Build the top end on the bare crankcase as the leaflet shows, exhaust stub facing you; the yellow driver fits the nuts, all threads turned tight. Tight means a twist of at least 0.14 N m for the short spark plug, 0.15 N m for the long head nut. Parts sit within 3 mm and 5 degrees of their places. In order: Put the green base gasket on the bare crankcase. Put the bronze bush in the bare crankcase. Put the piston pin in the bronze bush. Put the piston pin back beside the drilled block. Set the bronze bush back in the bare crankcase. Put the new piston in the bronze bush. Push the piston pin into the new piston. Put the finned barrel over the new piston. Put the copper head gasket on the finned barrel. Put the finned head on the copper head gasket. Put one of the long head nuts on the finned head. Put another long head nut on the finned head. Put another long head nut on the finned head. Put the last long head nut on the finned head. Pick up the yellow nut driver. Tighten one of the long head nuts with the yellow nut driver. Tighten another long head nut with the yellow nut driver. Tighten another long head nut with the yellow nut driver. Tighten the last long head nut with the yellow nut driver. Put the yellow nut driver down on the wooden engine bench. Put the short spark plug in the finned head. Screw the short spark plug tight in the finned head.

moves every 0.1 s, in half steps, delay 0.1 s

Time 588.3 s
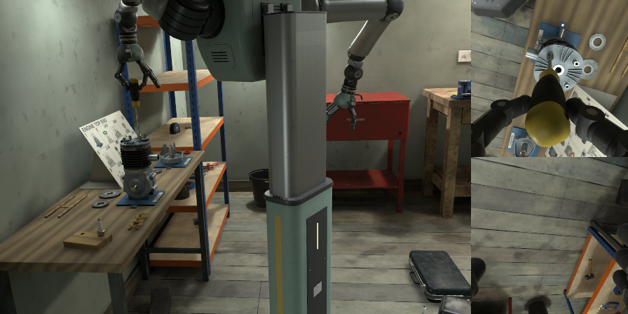C516 R610600706478597513404481482117t500432645i523567647m500567647r477567647e635484637 L412541635500600500400500509027t500522644i523414641m500478646r477416643e407436566

L501498496500604502500r500502501
L500498498500604502500r500502501e501500504
L500498498500606502500i500502501r500502501
L500498498500604500500e503498503
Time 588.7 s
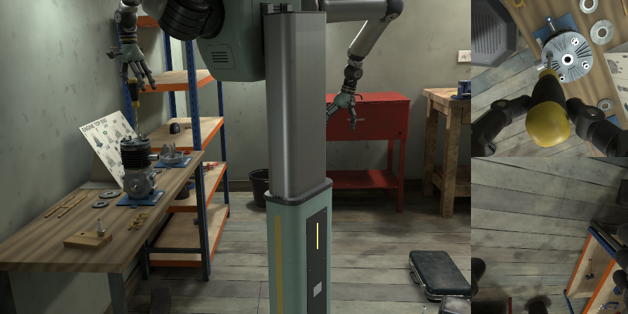C516 R610600706478597513404481482117t500432645i523567647m500567647r477567647e635484637 L412541635500600500436500577027t500522644i523417643m500478646r477419644e408435566

L501498496500606500500i500503501e498504500
L501498496502606500500
L499498496502604502500e498502500
L501498496500604502500i500502501r500501500
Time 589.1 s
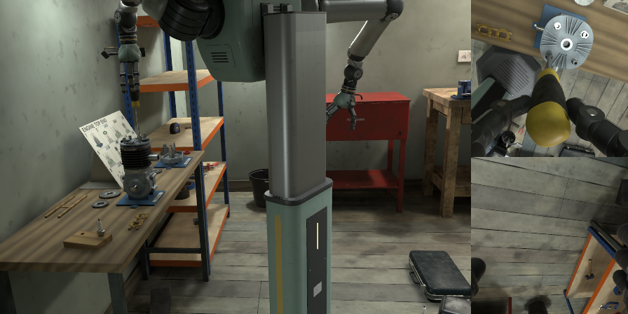C516 R609600706478597513404481482117t500432645i523567647m500567647r477567647e635484637 L411541635500600500510500599027t500522644i523420644m500478646r477420645e407435566

L500498498500604500500e496504501
L500498498500604500500
L501498496502604500500r500501500e498502500
L501498496502604500500
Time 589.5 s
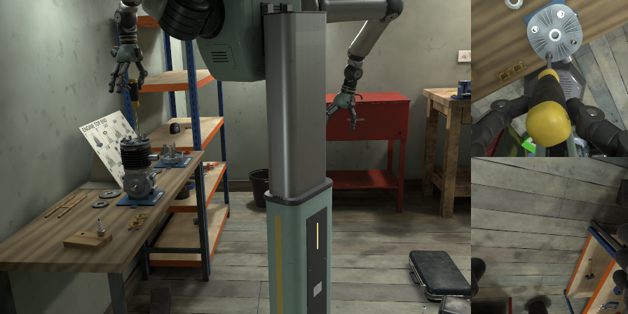C516 R610600706478597513404481482117t500432645i523567647m500567647r477567647e635484637 L412541635500600500577500563027t500522644i523422645m500478646r477421645e407435566

L501498496500606500500e496506499
L501498496500606502500
L501498496500602500500
L501498496500592500500
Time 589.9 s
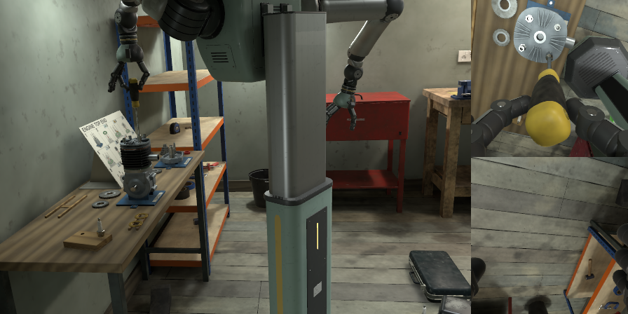C516 R609600706478597513404481482117t500432645i523567647m500567647r477567647e635484637 L412542635500600500599500489027t500522644i523422645m500478646r477422645e409434566

L500498498500582500500e521478507
L500498498500568500500e542462513
L501498496500536500500
hold
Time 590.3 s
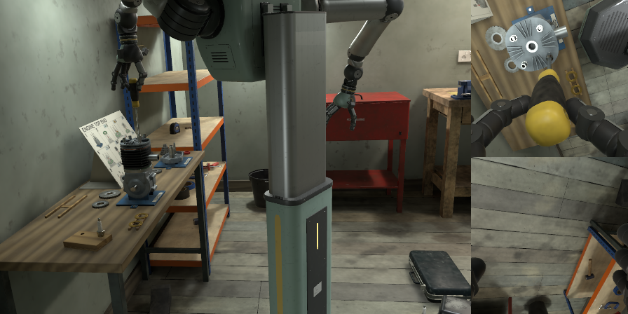C516 R610600706478597513404480482117t500432645i523567647m500567647r477567647e635484637 L412542635500600500584500445027t500522644i523422645m500478646r477422645e415429568

hold
hold
hold
Lt500483494m500527489
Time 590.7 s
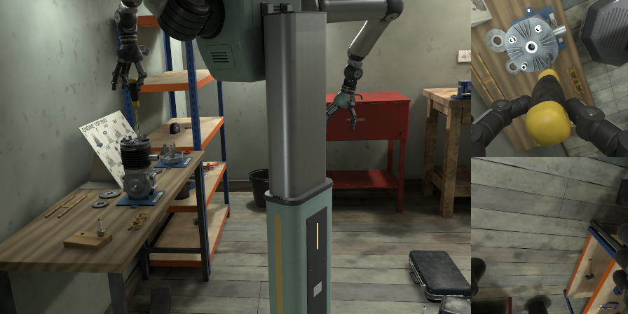C516 R609600706478597513404481482117t500432645i523567647m500567647r477567647e635484637 L411542635500600500584500445027t500522644i523422645m500478646r477422645e415429568

Lt500493498m500512497
L501498496502498500500t500501500m500500501
Lm500499500
L499498496500496500500
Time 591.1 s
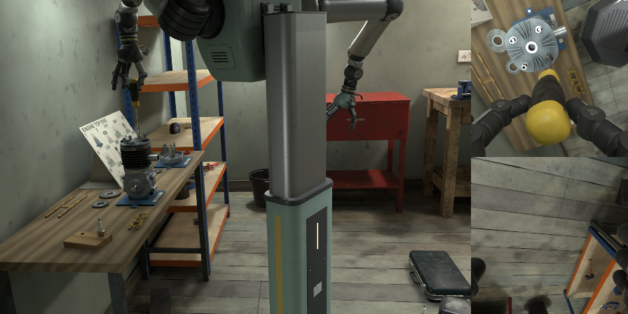C516 R610600706478597513404480482117t500432645i523567647m500567647r477567647e635484637 L412541635500600501584500446030t500524645i523422645m500476647r477422645e414429568

L499500496500490500500t500501500m500500499
L500500498500478500500t500502500m500499500e501500504
L500498498500466500500t500507500i500494497m500495500r500494497
L501498496500446500500t500507500i500486492m500494500r500487493
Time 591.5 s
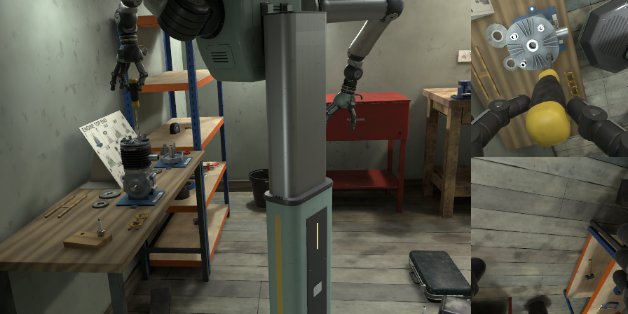C516 R609600706478597513404481482117t500432645i523567647m500567647r477567647e635484637 L412541635500600500592500460034t500526645i523421645m500475647r477421644e414429568

L501500496500424498500i500486492r500486492
L501500496500406498500i500487491r500487492e463536492
L499498496500392498500i500488491r500489493
L497498495500388500500i500490493r500491494
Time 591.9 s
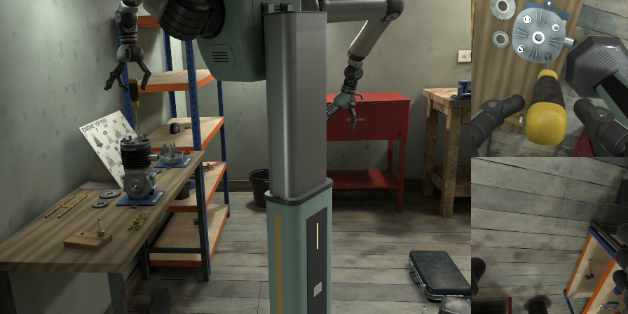C516 R609600706478597513404481482117t500432645i523567647m500567647r477567647e635484637 L412542635500600500596499527044t500532645i523405635m500470647r477404635e408435566

L499498496500386500500r500494495
L503498497500386500500i500497497r500497497
L503500497500386498500r500497497
L501500496502386498500i500499499e486520499
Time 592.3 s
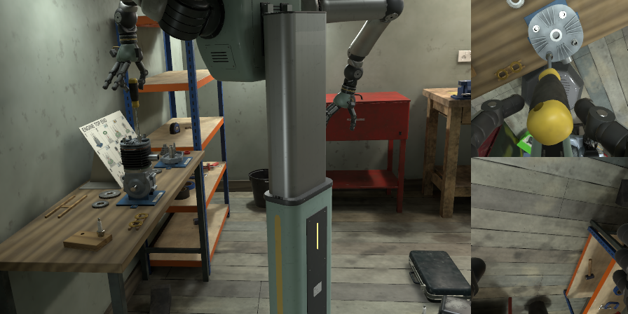C516 R610600706478597513404480482117t500432645i523567647m500567647r477567647e635484637 L412541635500600500542500591044t500532645i523398630m500470647r477401632e403441565

L499500496500386500500
L499498496500386500500e493514503
L500498498500384498500r500496496
L501498496500386498500e492514500
